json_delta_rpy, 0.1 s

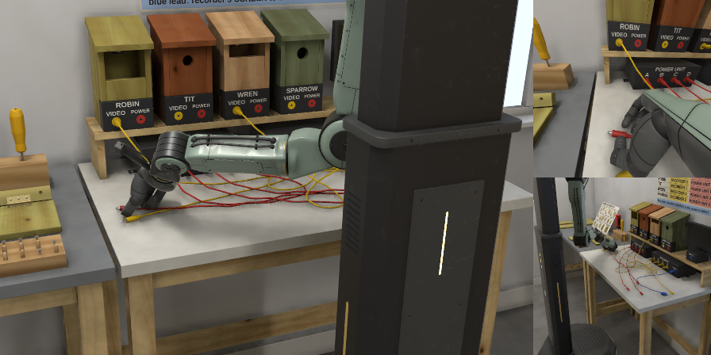R 451 374 -2, 23 46 -85, 89 -45 0, 9, tips 23 37 129, 24 77 131, 8 52 89, -13 48 80. Base. Camera -967 624 630, 86 -35 -36, -38 -93 1

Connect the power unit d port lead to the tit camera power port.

{"arm": {"position": {"x": -1.4, "y": 0.8, "z": -0.6}, "grip": 0.02, "thumb": {"thumb_x": 0.0, "thumb_y": 1.6, "thumb_z": -0.1}, "index": {"index_x": 0.0, "index_y": -1.5, "index_z": 0.0}}}
